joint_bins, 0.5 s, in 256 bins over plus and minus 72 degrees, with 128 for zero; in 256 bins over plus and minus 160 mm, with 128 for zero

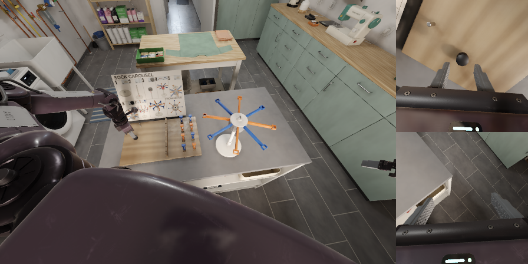R joints 27 119 -31 129 -52 -9 123, 431 -465 1224, 51 -23 -83, -12 -97 20, 110. L joints 87 79 -128 78 -50 7 64, 366 558 929, 0 0 -100, -48 -88 0, 46. Torso joints 911. Base. Head 22 57. Camera 119 26 1608, 50 20 -84, 37 -93 0

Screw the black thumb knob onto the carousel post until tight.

128 128 128 128 128 128 128 255 117 120 127 121 139 131 132 106 128 128 128 128 128 128
